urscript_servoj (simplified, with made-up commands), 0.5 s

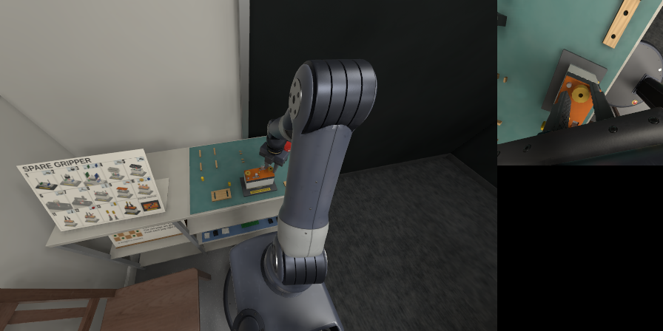R joints 11 29 103 1 48 37, 437 -58 132, 0 1 -100, -76 -65 -1, 31. Torso joints 514. Base. Head -13 52. Camera 14 151 732, 60 -15 -79, -23 -97 1
servoj([0.1870, 0.5132, 1.7909, 0.0246, 0.8389, 0.6535])
rq_move(182)
set_torso([0.514])
set_base([0.000, 0.000, 0.0000])
set_head([-0.2297, 0.9060])

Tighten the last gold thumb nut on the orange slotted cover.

servoj([0.1820, 0.5160, 1.7876, 0.0153, 0.8448, -0.5129])
set_base([0.000, 0.000, -0.0003])
